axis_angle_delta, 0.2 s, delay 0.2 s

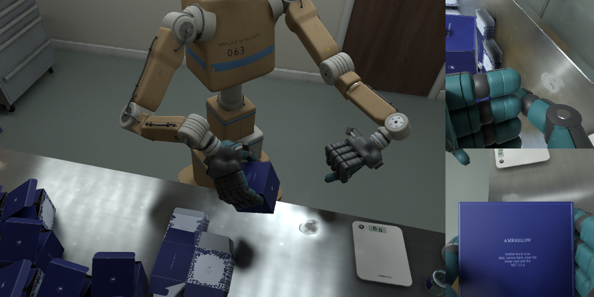R 571 -279 227, 48 49 -73, 65 -76 -8, 120, tips 0 -79 180, 43 67 183, 14 67 183, -14 67 183, -43 67 183. L 656 -3 175, -14 -79 -59, 14 58 -81, 0, tips 0 0 181, 43 -9 145, 14 -9 145, -14 -9 145, -43 -9 145. Camera 1139 -732 1125, -60 36 -72, 52 85 0

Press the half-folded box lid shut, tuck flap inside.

right position: -3.6 -8.7 -0.1; rotation: -0.03 0.24 -0.97 22.0; gripper: 10.5; thumb: 0.0 0.3 0.1; index: 0.0 -0.1 0.0; middle: 0.0 -0.1 0.0; ring: 0.0 -0.1 0.0; little: 0.0 -0.2 0.0
left position: 0.5 1.4 0.4; rotation: 0.74 -0.10 0.67 0.1; thumb: 0.0 0.0 0.0; index: 0.0 -0.1 0.0; middle: 0.0 0.0 0.0; ring: 0.0 0.0 0.0; little: 0.0 0.0 0.0
